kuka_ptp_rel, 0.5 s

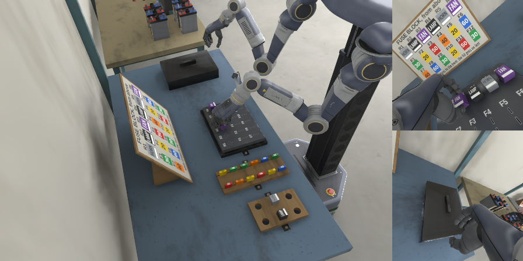R joints 19 27 29 117 -3 -105 -17, 383 -450 167, 0 1 -100, 83 -56 0, 30, tips 15 25 124, 21 69 125, 4 69 125, -12 70 122, -28 72 109. L joints -30 24 -3 92 -18 -84 30, 503 -5 73, 1 0 -100, -100 1 -1, 23, tips 15 -27 124, 24 -65 125, 7 -65 125, -10 -42 56, -22 -42 51. Torso joints 590. Base. Camera 785 795 993, -13 -65 -75, -95 29 -8

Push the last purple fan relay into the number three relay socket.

R: PTP_REL {A1 -0.02, A2 0.04, A3 -0.03, A4 -0.05, A5 -0.05, A6 0.00, A7 0.02}
R: GRIP(30.3)
L: PTP_REL {A1 0.09, A2 -0.94, A3 -0.02, A4 -0.72, A5 -0.06, A6 1.59, A7 0.47}
L: GRIP(7.9)
